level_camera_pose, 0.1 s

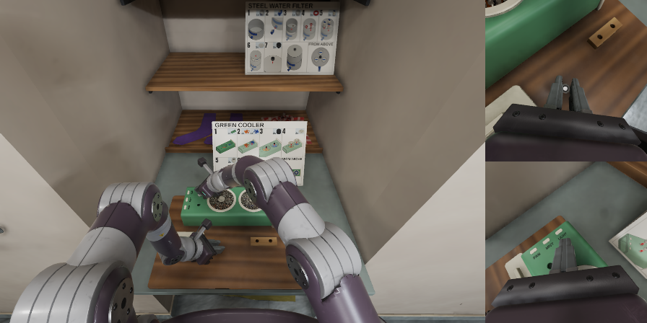R -173 687 552, -60 72 34, 49 0 87, 0. L -88 777 361, 50 77 39, 62 0 -79, 17. Base. Camera 813, 0 69 72, 100 0 0
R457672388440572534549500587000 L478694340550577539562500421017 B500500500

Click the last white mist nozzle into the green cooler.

R458671388440572534549499587000 L478692340550577539562500421000
